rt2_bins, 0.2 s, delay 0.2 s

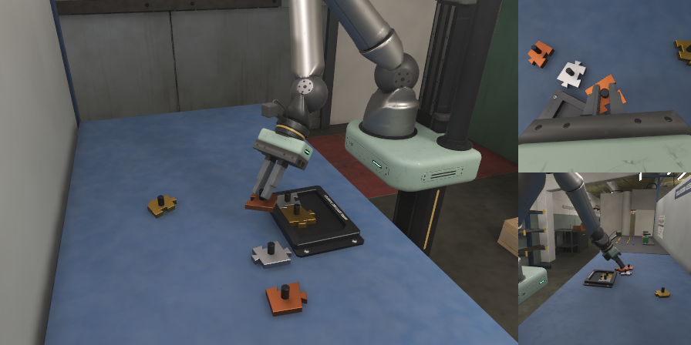R 515 267 86, 56 32 -76, 50 -87 0, 13. Base. Camera 748 951 517, -28 -84 -47, -95 31 0

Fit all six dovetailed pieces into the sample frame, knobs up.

0 120 135 128 128 128 99 254 128 128 128
